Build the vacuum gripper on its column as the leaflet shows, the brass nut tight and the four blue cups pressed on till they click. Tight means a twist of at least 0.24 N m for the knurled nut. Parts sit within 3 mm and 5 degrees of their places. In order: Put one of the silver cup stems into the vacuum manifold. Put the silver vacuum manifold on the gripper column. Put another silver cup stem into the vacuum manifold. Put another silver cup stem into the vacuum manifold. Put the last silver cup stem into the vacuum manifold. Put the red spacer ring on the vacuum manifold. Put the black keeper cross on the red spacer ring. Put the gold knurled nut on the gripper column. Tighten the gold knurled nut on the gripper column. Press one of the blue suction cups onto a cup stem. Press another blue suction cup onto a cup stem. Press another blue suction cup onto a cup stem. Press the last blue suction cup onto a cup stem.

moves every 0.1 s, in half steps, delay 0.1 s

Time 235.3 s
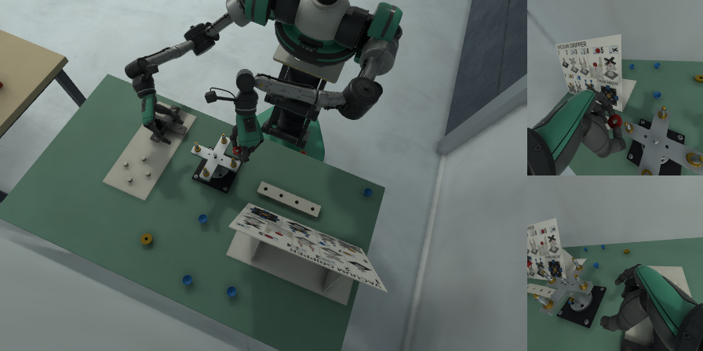C567 R443721376571564471462500408046t515505624i515589625m506544574r490540566l479539559e456722481 L493703352474596490461499592013t517474606i517435608m507456568r490458560l478460554e580671382

L455560531499512502500t500497499m500500499r500500499e473516514
L462550519499508502500t500499500e477504514
L468538510499506502500e474502515
L476524504r500500501
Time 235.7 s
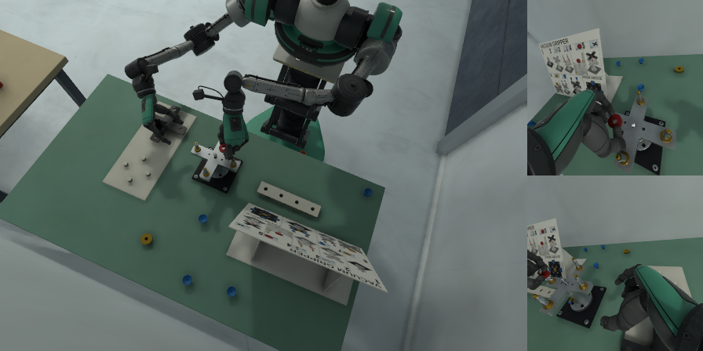C567 R443721376571564471462500408046t515505624i515589625m506544574r490540566l479539559e456722481 L484714357473596491468500595013t518473607i517435608m507456567r490458560l478460554e574673386

L487512501500502500500t500499499m500500501
hold
hold
hold
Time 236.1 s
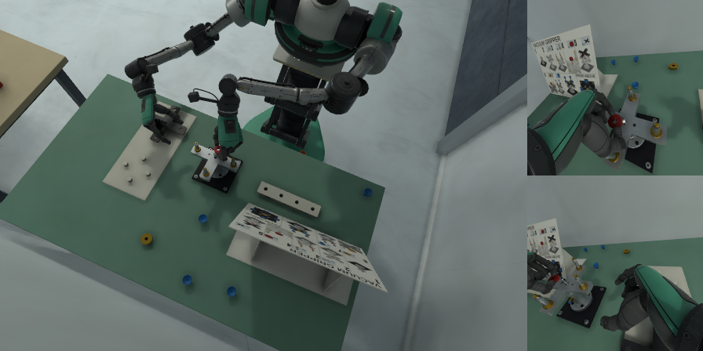C567 R443721376571564471462500408046t515505624i515589625m506544574r490540566l479539559e456722481 L482716358473596491470500595013t518474607i517435608m507456568r490458560l478460554e573674386

hold
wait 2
L498498499
L496500495
L493500493
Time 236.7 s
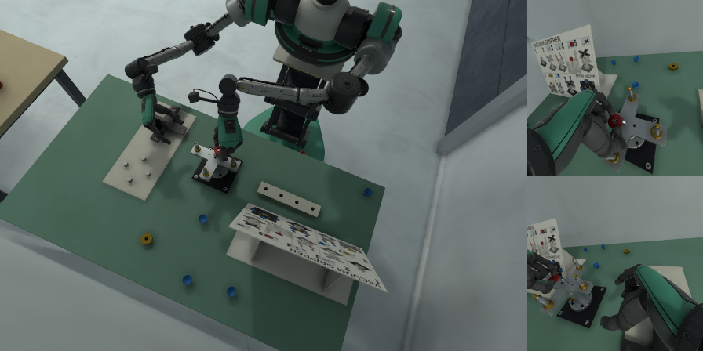C567 R443721376571564471462500408046t515505624i515589625m506544574r490540566l479539559e456722481 L481716357473596491470500595013t518473607i517435608m507456568r490458560l478460554e572674387

L493502493
L492502495
L492504495
L493506496
